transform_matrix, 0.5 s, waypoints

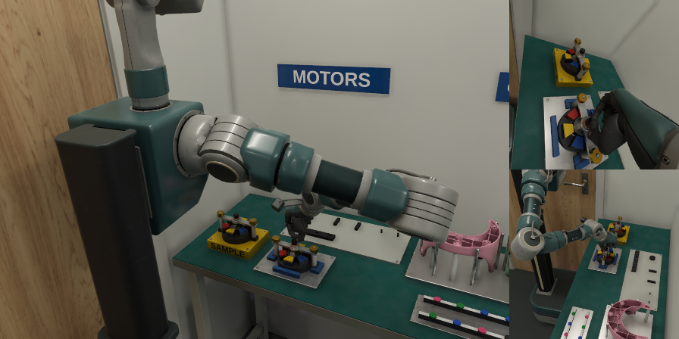R 370 -153 80, -2 2 -100, 69 73 0, 0, tips 17 40 106, 20 51 107, 6 44 66, -10 40 59, -21 40 53. Base. Camera -541 -541 737, 80 44 -41, 46 -89 -7
matrix: -0.727 0.686 -0.024 0.370 0.685 0.728 0.025 -0.153 0.035 0.002 -0.999 0.080; gripper: 0.000; thumb: 0.017 0.040 0.106; index: 0.020 0.051 0.107; middle: 0.006 0.044 0.066; ring: -0.010 0.040 0.059; little: -0.021 0.040 0.053
base: 0.000 0.000 0.000

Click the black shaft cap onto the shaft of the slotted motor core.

matrix: -0.727 0.686 -0.020 0.365 0.686 0.727 0.024 -0.153 0.031 0.004 -1.000 0.119; gripper: 0.025; thumb: 0.015 0.013 0.114; index: 0.016 0.080 0.115; middle: 0.006 0.043 0.072; ring: -0.010 0.041 0.061; little: -0.021 0.039 0.058
base: 0.000 0.000 -0.001
